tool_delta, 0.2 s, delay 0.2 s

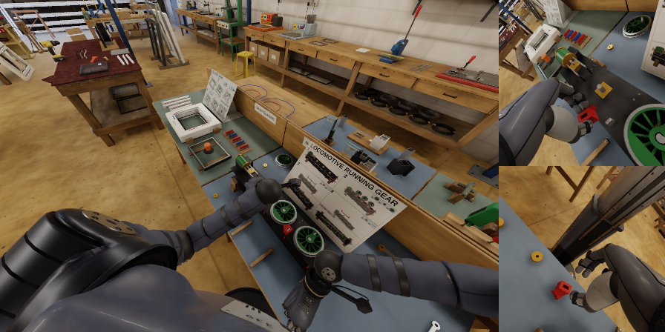R 151 683 7, 0 100 1, -63 1 -78, 31, tips 15 24 124, 24 69 125, 6 70 125, -10 40 66, -21 39 59. L 42 594 370, 1 100 0, 30 0 -95, 19, tips 16 -32 124, 24 -68 126, 6 -65 125, -10 -43 56, -22 -42 51. Base. Camera 771, 0 74 67, 100 0 0

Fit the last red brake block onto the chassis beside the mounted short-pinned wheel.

R500500500500500500501t500500500m500500500r500500500l500500500 L524513504501499470486t501481493i498513497m500510496r500500500l500500500 B500500500
